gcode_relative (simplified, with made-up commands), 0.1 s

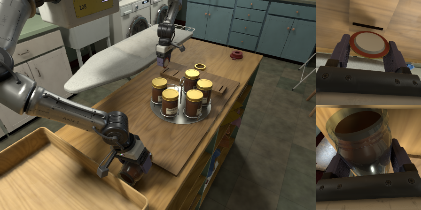R 538 -329 63, 23 17 -96, -97 -8 -24, 72. L 246 291 86, -2 -4 -100, 4 -100 4, 62. Base. Camera 837 -653 658, -43 65 -62, 83 56 0

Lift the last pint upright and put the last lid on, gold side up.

T1 G91 G1 X-3.2 Y10.6 Z7.6 A-0.3 B-2.6 C3.0 S59.6
T2 G91 G1 X6.1 Y-5.4 Z13.9 A-3.1 B1.8 C2.6 S50.8
